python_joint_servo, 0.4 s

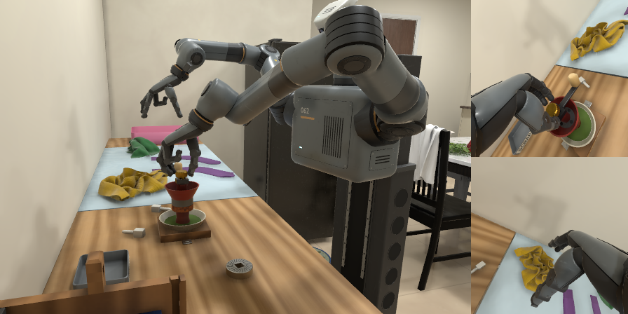R joints 50 134 -43 114 -76 61 -140, 448 -424 1088, -1 0 -100, 87 -49 -1, 96, tips 17 -13 122, 29 106 123, 6 107 125, -13 40 67. L joints 113 44 -100 118 70 -45 72, 498 -121 970, 0 1 -100, -77 64 0, 35, tips 17 -20 123, 26 -72 125, 6 -72 124, -13 -41 63. Torso joints 570. Base. Camera 805 707 1204, -48 -85 -22, -87 49 1
right.servo_j([0.874, 2.344, -0.751, 1.988, -1.322, 1.069, -2.440])
right.gripper.move(0.096)
right.move_thumb(0.017, -0.013, 0.122)
right.move_index(0.029, 0.106, 0.123)
right.move_middle(0.006, 0.107, 0.125)
right.move_ring(-0.013, 0.040, 0.067)
left.servo_j([1.975, 0.765, -1.742, 2.059, 1.220, -0.785, 1.250])
left.gripper.move(0.035)
left.move_thumb(0.017, -0.020, 0.123)
left.move_index(0.026, -0.072, 0.125)
left.move_middle(0.006, -0.072, 0.124)
left.move_ring(-0.013, -0.041, 0.063)
torso.move(0.570)
base.move(0.000, 0.000, 0.000)

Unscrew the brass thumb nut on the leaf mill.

right.servo_j([0.871, 2.340, -0.746, 1.987, -1.326, 1.073, -2.437])
right.move_ring(-0.013, 0.040, 0.066)
left.servo_j([1.816, 0.797, -1.556, 1.913, 1.762, -0.680, 0.155])
left.gripper.move(0.034)
left.move_thumb(0.017, -0.021, 0.124)
left.move_index(0.025, -0.072, 0.125)
left.move_ring(-0.013, -0.040, 0.066)
